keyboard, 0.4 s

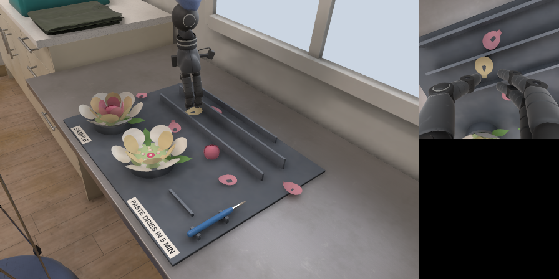R -47 562 979, 5 100 1, 27 0 -96, 33, tips 0 -29 177, 15 27 178, -15 27 178. Base. Camera 634, 2 60 80, 100 -3 0

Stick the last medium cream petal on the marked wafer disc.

> d11 f11 w15 q8 thumb 0 -1 0 index 0 1 0
